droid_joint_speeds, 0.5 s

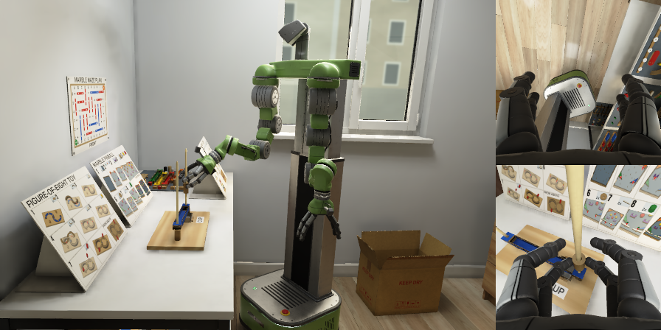R joints -27 -29 62 75 -10 -74 147, 588 -64 933, 81 -9 -58, -11 -99 0, 36, tips 18 -26 146, 18 26 147, -18 17 149, -18 -16 149. L joints 50 -22 19 115 122 146 -133, 246 398 789, 0 0 -100, 91 -41 0, 126, tips 18 74 147, 18 -74 147, -18 -74 147, -18 74 147. Torso joints 700. Base. Camera 1231 1304 1350, -56 -80 -22, -82 57 4

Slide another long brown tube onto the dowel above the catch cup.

[0.00, 0.05, -0.19, -0.11, -0.16, 0.25, 0.07, 0.71, 0.000, 0.000, 0.000, 0.000, 0.000, 0.000, 0.000, 0.000, 0.000, 0.000, 0.000, 0.000, 0.00, 0.00, 0.00, 0.00, 0.00, 0.00, 0.00, 0.00, 0.000, 0.000, 0.000, 0.000, 0.000, 0.000, 0.000, 0.000, 0.000, 0.000, 0.000, 0.000, 0.000, 0.000, 0.000, 0.000]
